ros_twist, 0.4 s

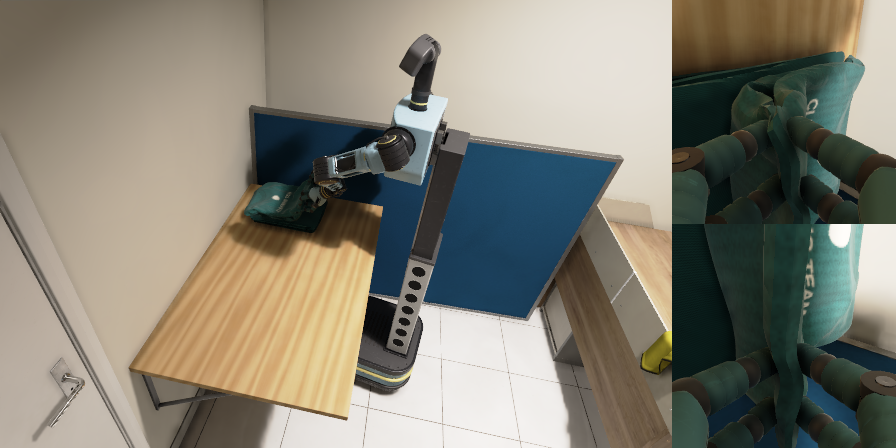R 519 -202 137, 72 4 -69, 68 12 72, 2, tips 17 -8 130, 19 11 132, -19 11 132, -19 -8 131. L 484 -10 136, 72 6 -69, 69 12 72, 2, tips 21 8 131, 19 -10 131, -19 -2 130, -19 15 129. Base. Camera -122 1400 1259, 23 -75 -62, -93 -35 8

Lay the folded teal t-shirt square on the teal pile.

right_twist: {linear: {x: -0.037, y: -0.007, z: -0.049}, angular: {x: -0.01, y: 0.05, z: -0.02}}
right_gripper: {position: 0.000}
right_thumb: {thumb_x: 0.000, thumb_y: 0.000, thumb_z: 0.000}
right_index: {index_x: 0.000, index_y: 0.000, index_z: 0.000}
right_middle: {middle_x: 0.000, middle_y: 0.000, middle_z: 0.000}
right_ring: {ring_x: 0.000, ring_y: 0.000, ring_z: 0.000}
left_twist: {linear: {x: -0.037, y: -0.006, z: -0.050}, angular: {x: -0.02, y: 0.04, z: 0.00}}
left_gripper: {position: 0.000}
left_thumb: {thumb_x: 0.000, thumb_y: 0.000, thumb_z: 0.000}
left_index: {index_x: 0.000, index_y: 0.000, index_z: 0.000}
left_middle: {middle_x: 0.000, middle_y: 0.000, middle_z: 0.000}
left_ring: {ring_x: 0.000, ring_y: 0.000, ring_z: 0.000}
cmd_vel: {linear: {x: 0.000, y: 0.000}, angular: {z: 0.000}}
